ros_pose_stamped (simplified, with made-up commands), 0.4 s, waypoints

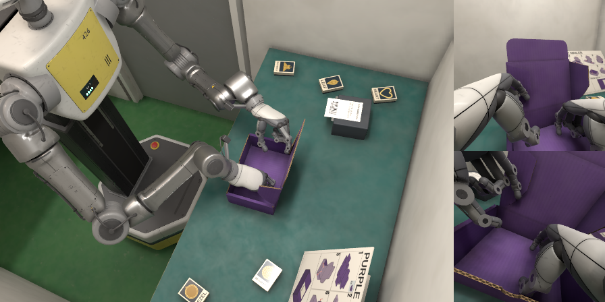R 625 -29 17, 1 26 -97, 100 -1 0, 42, tips 12 11 131, 16 91 132, 7 47 80, -11 43 71. L 659 53 107, 33 -60 -73, -92 -5 -38, 41, tips 12 -10 130, 17 -87 132, 7 -47 80, -11 -43 71. Base. Camera 874 -486 1188, -29 39 -87, 91 39 -13
right_pose: {position: {x: 0.6247, y: -0.0291, z: 0.0169}, orientation: {x: -0.705, y: -0.697, z: -0.094, w: 0.091}}
right_gripper: {position: 0.0420}
right_thumb: {thumb_x: 0.0124, thumb_y: 0.0111, thumb_z: 0.1308}
right_index: {index_x: 0.0160, index_y: 0.0912, index_z: 0.1316}
right_middle: {middle_x: 0.0066, middle_y: 0.0473, middle_z: 0.0804}
right_ring: {ring_x: -0.0107, ring_y: 0.0433, ring_z: 0.0712}
left_pose: {position: {x: 0.6586, y: 0.0525, z: 0.1072}, orientation: {x: 0.631, y: -0.683, z: 0.357, w: 0.088}}
left_gripper: {position: 0.0410}
left_thumb: {thumb_x: 0.0123, thumb_y: -0.0102, thumb_z: 0.1303}
left_index: {index_x: 0.0174, index_y: -0.0875, index_z: 0.1320}
left_middle: {middle_x: 0.0066, middle_y: -0.0472, middle_z: 0.0803}
left_ring: {ring_x: -0.0108, ring_y: -0.0433, ring_z: 0.0714}
base: {forward: 0.0000, left: 0.0000, turn_left: 0.000}

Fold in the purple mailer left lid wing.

right_pose: {position: {x: 0.6241, y: -0.0301, z: 0.0062}, orientation: {x: -0.704, y: -0.698, z: -0.100, w: 0.084}}
right_gripper: {position: 0.0450}
right_thumb: {thumb_x: 0.0115, thumb_y: 0.0087, thumb_z: 0.1314}
right_index: {index_x: 0.0160, index_y: 0.0911, index_z: 0.1315}
right_middle: {middle_x: 0.0066, middle_y: 0.0474, middle_z: 0.0803}
right_ring: {ring_x: -0.0107, ring_y: 0.0433, ring_z: 0.0713}
left_pose: {position: {x: 0.6597, y: 0.0525, z: 0.1066}, orientation: {x: 0.631, y: -0.683, z: 0.356, w: 0.088}}
left_gripper: {position: 0.0443}
left_thumb: {thumb_x: 0.0122, thumb_y: -0.0098, thumb_z: 0.1303}
left_index: {index_x: 0.0162, index_y: -0.0944, index_z: 0.1321}
left_middle: {middle_x: 0.0066, middle_y: -0.0472, middle_z: 0.0810}
left_ring: {ring_x: -0.0108, ring_y: -0.0430, ring_z: 0.0717}
